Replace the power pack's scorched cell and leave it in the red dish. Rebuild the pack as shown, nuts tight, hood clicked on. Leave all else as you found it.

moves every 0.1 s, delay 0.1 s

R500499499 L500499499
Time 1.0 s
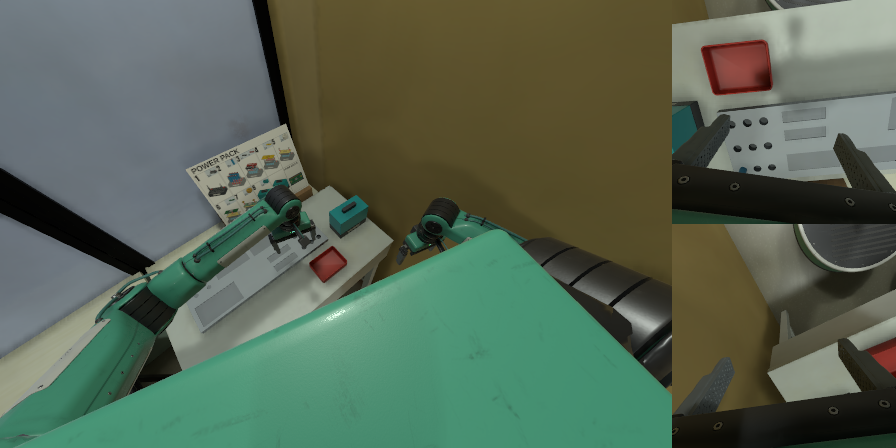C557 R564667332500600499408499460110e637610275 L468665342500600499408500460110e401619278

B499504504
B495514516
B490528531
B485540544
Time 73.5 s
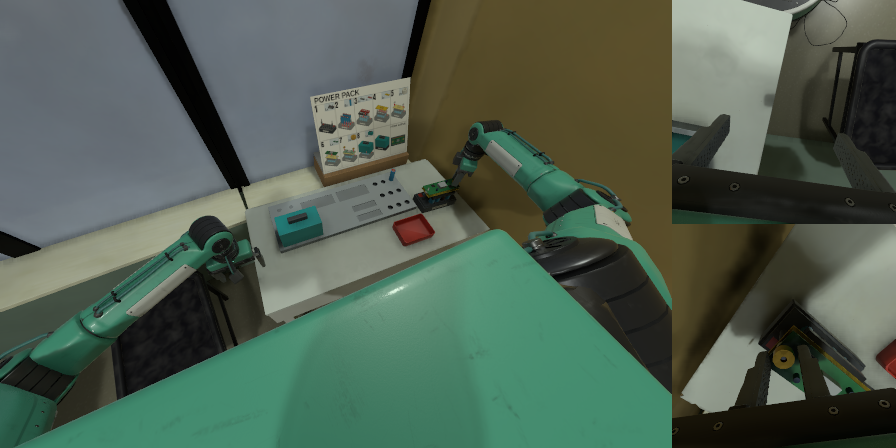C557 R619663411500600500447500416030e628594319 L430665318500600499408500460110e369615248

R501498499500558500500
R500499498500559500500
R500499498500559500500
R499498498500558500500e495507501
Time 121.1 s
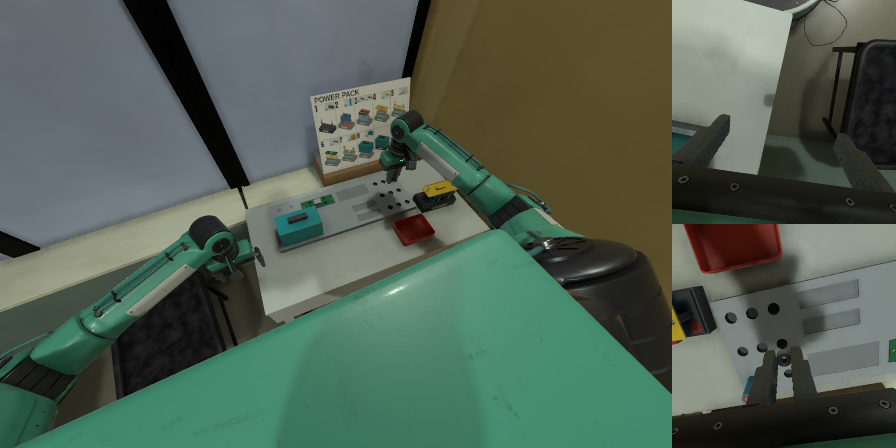C557 R544650399500600500406500467015e602611331 L430665318500600499408500460110e370615248

R436509495
R436510496501499500500
R436511496
R437512496500499501500
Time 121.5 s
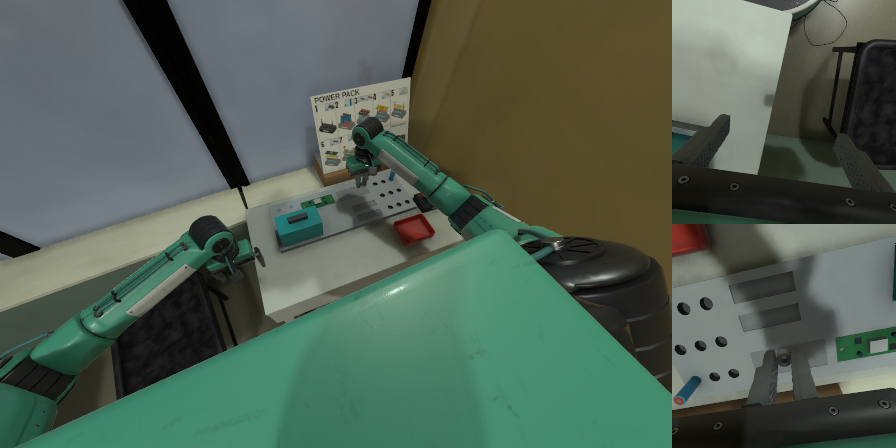C557 R517655398500600500406500466015e582617336 L430665318500600499408500460110e370615248

R437513495
R438514496
R438515496
R438516496501499500500
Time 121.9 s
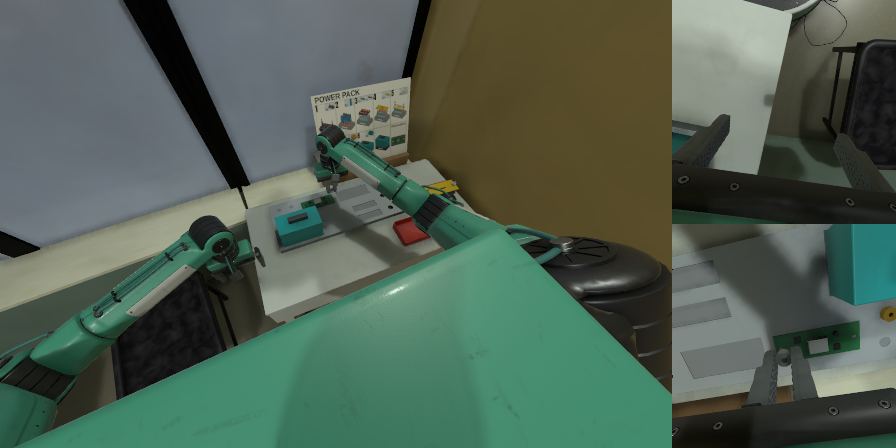C557 R486662396500600499406500465015e559619339 L430665318500600499408500460110e370615248

R439517496
R442519496
R447521496
R461520497
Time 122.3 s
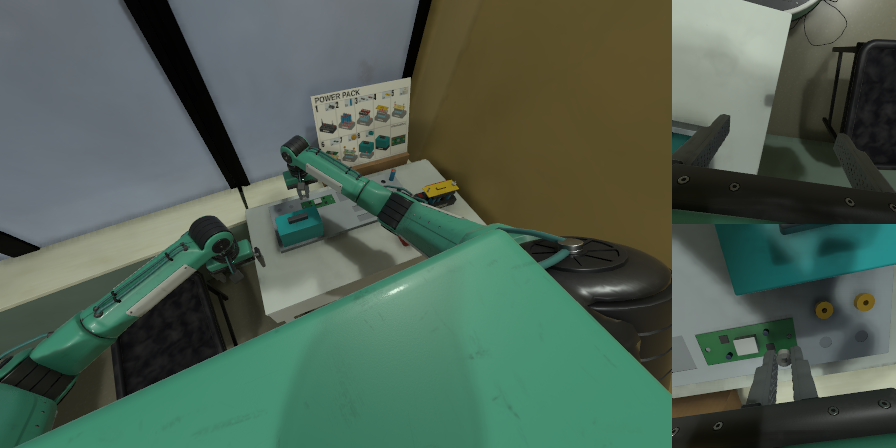C557 R464670395500600500406500465015e535617339 L430665318500600499408500460110e370615248

R476518498
R491513499
R498508499
R502506499
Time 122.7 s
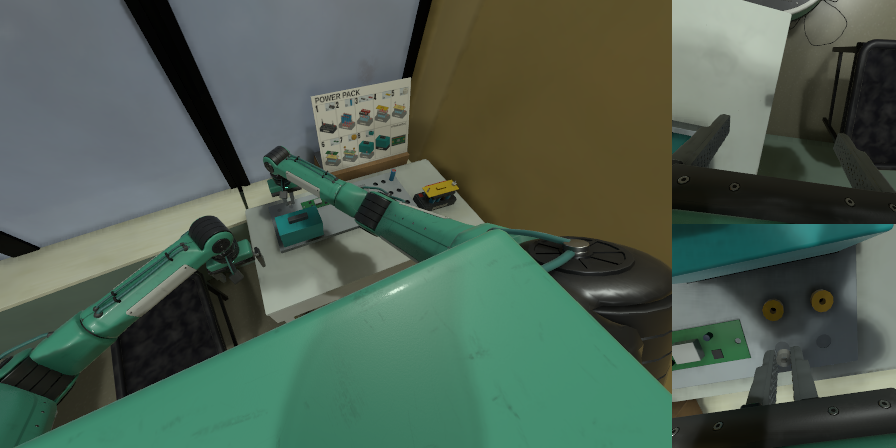C557 R454677395500600500406500465015e528616337 L430665318500600499408500460110e370615248

R502505499
hold
hold
hold
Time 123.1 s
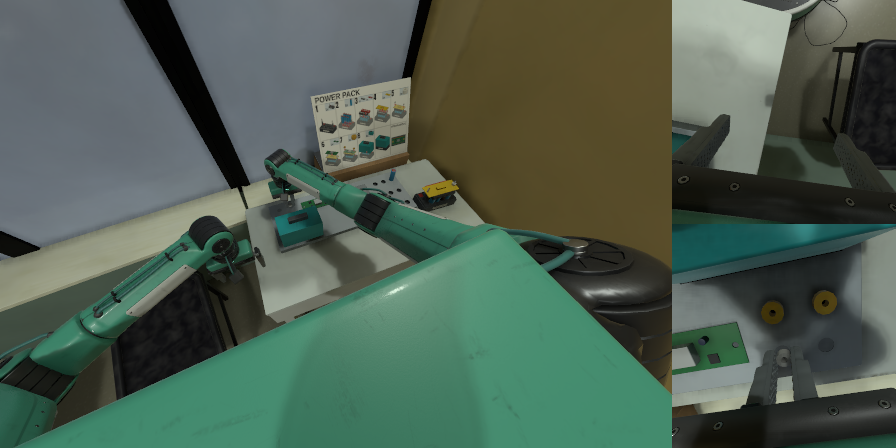C557 R454679395500600500406500465015e528616337 L430665318500600499408500460110e370615248

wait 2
R502499500
hold
R502499500
hold
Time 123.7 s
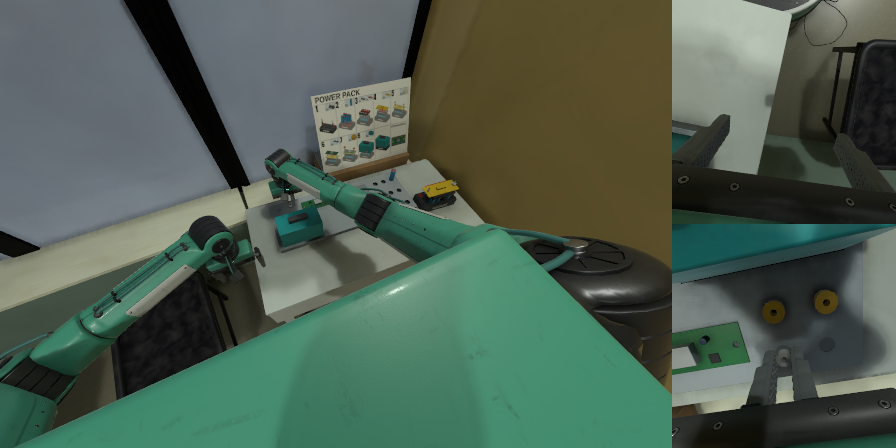C557 R455679395500600500406500465015e528616337 L430665318500600499408500460110e370615248

R501499499
R501500499
R501504500499499500500
R501507501
R500508501
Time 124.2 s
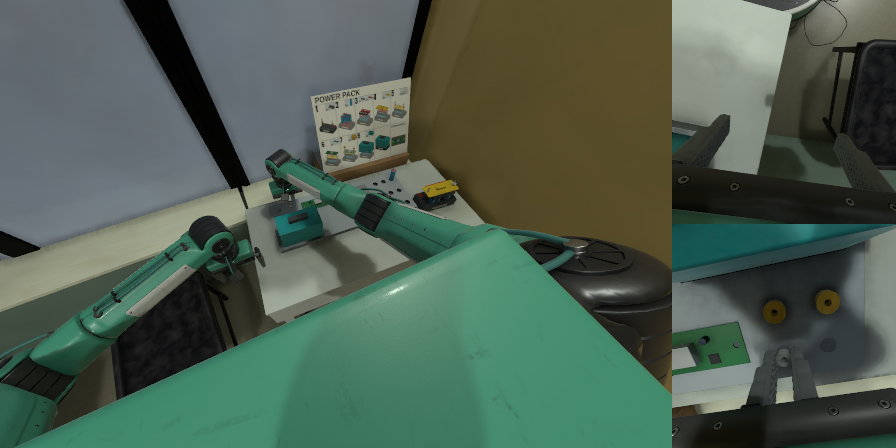C557 R455680395500600499407500464015e527615337 L430665318500600499408500460110e370615248

R500506500
hold
R501501499
hold
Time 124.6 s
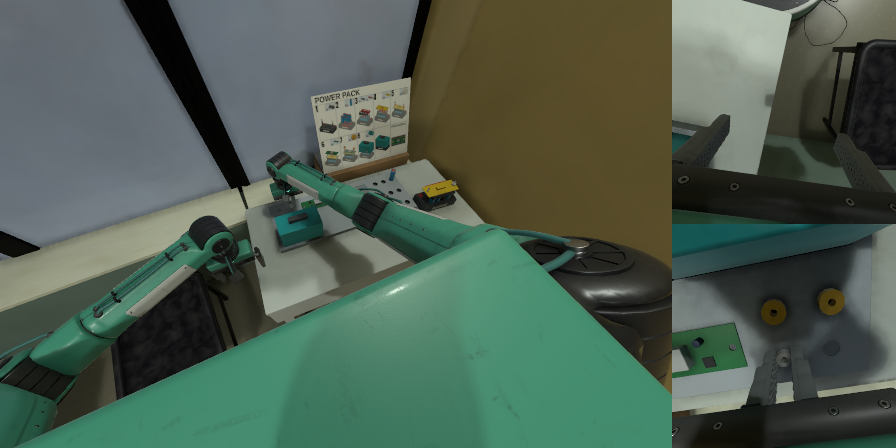C557 R455682396500600500407500464015e526615337 L430665318500600499408500460110e370615248

hold
R501501499500500500513
hold
hold
hold
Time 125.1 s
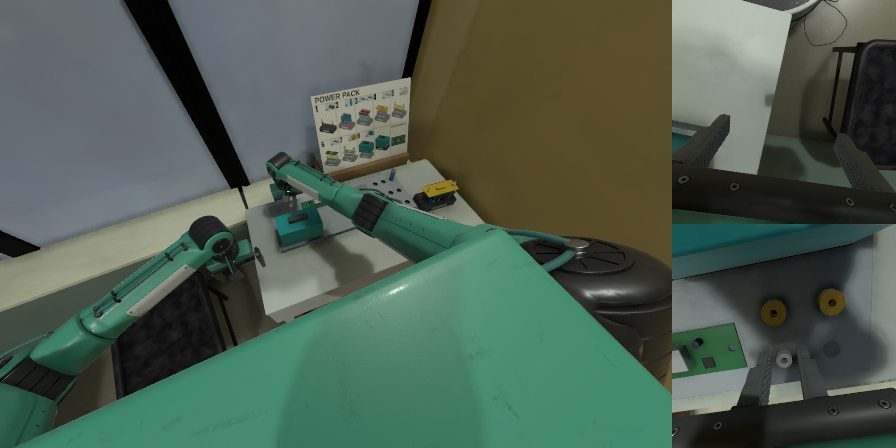C557 R455683395500600500407500464028e526615337 L430665318500600499408500460110e370615248

R501493499
R502483499e504494506
R510473500
R525469502
